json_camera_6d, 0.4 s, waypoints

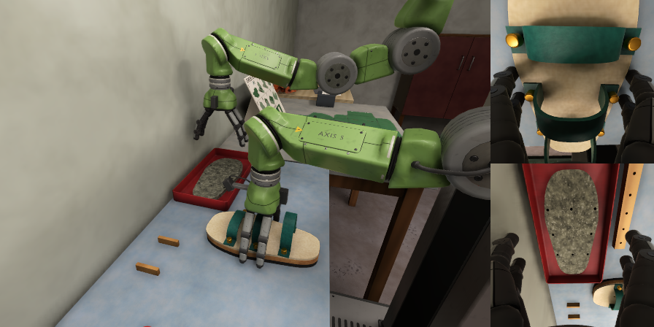R -74 -81 803, -2 88 47, 96 16 -25, 126, tips 18 -74 147, 18 74 147, -18 74 147, -18 -74 147. L 37 165 599, -2 88 47, 33 -43 84, 126, tips 18 73 147, 18 -73 147, -18 -73 147, -18 73 147. Base. Camera 1224, 2 -88 -47
{"right": {"position": [-0.074, -0.081, 0.803], "rotation": [0.289, -0.441, 0.850, 0.957, 0.156, -0.245], "gripper": 0.126, "thumb": [0.018, -0.074, 0.147], "index": [0.018, 0.074, 0.147], "middle": [-0.018, 0.074, 0.147], "ring": [-0.018, -0.074, 0.147]}, "left": {"position": [0.037, 0.165, 0.599], "rotation": [-0.945, -0.171, 0.280, 0.327, -0.434, 0.840], "gripper": 0.126, "thumb": [0.018, 0.073, 0.147], "index": [0.018, -0.073, 0.147], "middle": [-0.018, -0.073, 0.147], "ring": [-0.018, 0.073, 0.147]}, "base": [0.000, 0.000, 0.000]}

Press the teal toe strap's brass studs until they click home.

{"right": {"position": [-0.075, -0.081, 0.803], "rotation": [0.290, -0.441, 0.850, 0.957, 0.156, -0.245], "gripper": 0.126, "thumb": [0.018, -0.074, 0.147], "index": [0.018, 0.074, 0.147], "middle": [-0.018, 0.073, 0.147], "ring": [-0.018, -0.073, 0.146]}, "left": {"position": [0.036, 0.145, 0.590], "rotation": [-0.945, -0.171, 0.280, 0.327, -0.434, 0.839], "gripper": 0.126, "thumb": [0.018, 0.073, 0.147], "index": [0.018, -0.073, 0.147], "middle": [-0.018, -0.072, 0.147], "ring": [-0.018, 0.073, 0.147]}, "base": [0.000, 0.001, 0.000]}
